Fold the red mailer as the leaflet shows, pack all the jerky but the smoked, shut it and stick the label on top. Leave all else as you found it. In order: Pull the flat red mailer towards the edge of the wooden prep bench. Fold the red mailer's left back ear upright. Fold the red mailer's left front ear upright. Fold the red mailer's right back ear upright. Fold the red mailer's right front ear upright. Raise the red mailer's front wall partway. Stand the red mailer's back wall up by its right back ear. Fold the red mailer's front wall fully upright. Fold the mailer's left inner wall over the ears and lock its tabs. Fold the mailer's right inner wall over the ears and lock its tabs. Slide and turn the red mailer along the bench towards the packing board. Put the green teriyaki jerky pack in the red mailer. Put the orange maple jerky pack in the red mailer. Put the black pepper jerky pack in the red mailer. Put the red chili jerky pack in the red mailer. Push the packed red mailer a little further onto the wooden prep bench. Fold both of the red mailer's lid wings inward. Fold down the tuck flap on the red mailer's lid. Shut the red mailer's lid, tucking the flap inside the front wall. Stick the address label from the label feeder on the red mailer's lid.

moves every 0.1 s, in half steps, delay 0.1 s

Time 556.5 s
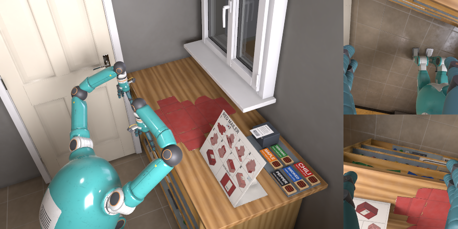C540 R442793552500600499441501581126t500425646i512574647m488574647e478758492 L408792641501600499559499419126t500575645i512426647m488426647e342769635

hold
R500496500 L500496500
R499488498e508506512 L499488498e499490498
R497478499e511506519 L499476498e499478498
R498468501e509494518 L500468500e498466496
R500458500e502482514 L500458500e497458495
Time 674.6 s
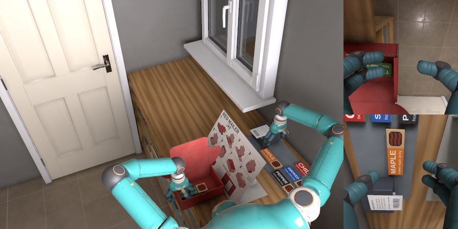C540 R609808548498600505409500458063t500459646i512540647m488540647e645735482 L483817479500600501406501467042t500530629i512471631m488471631e429725438

R510578522495510498500
R508558516496508500500
R504532509
hold
R500500500
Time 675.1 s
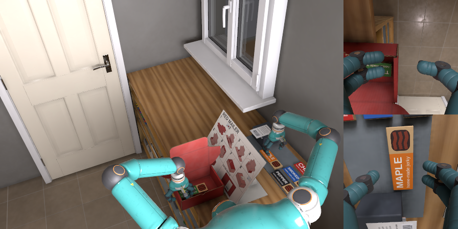C540 R612827553500600500406499466063t500459646i512540647m488540647e640744489 L483818479500600501406500467042t500530629i512471631m488471631e429725438

hold
R500502500
R499516498e496500502
R496534497e492508506
R495546498
R496554497
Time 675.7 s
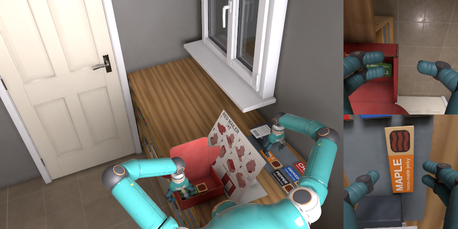C540 R611831553500600500406500465063t500459646i512540647m488540647e639745489 L483817479500600501406500467042t500530629i512471631m488471631e429725438

R496552497
R498544501
R500534500
R500526500
R500514500
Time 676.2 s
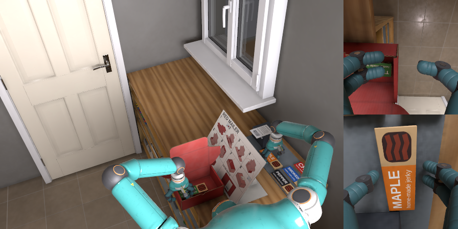C540 R610843553500600500406499466063t500459646i512540647m488540647e637752491 L483818479500600501406500467042t500530629i512471631m488471631e430725438

R500506500
hold
hold
R500502500t500503500i500497500m500497500
R500498500t500512500i500488500m500488500
hold
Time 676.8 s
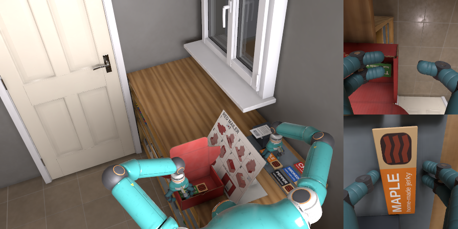C540 R610844552499600500406499465062t500460646i512539646m488539647e637752491 L483818479500600501406500467042t500530629i512471631m488471631e430725438

R503498501t500501500i500499500m500499500
R500498500t500505499i500498500m500498500
R500496500t500509498i500494499m500495499
R500480500t500512497i500491498m500491498
R499458498502498499500e508470494
R495426489504492500500t500511498i500490498m500490498e519452484
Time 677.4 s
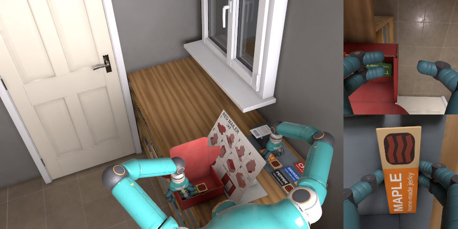C540 R610842553500600500406500466047t500468645i512532646m488532647e638751491 L483818479500600501406500467042t500530629i512471631m488471631e429725438

R490400478504486500500e530444470
R488380475507484501500e537440460
R486380471507482501500e534446460
R486380471505482502500e530454461
R484376472507482501500e526456461
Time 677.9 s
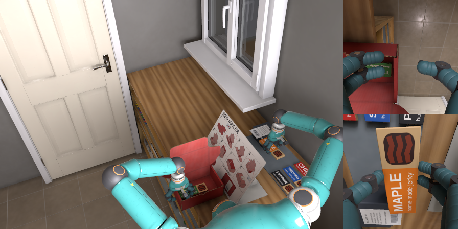C540 R608816547499600506411502454047t500468645i512531646m488531646e645737483 L483818479500600501406500467042t500530629i512471631m488471631e429725438

R484380470507480501500
R479378470507478501500
R469386462504476500500
R453394452504470500500
R435412442505464497500e495470489
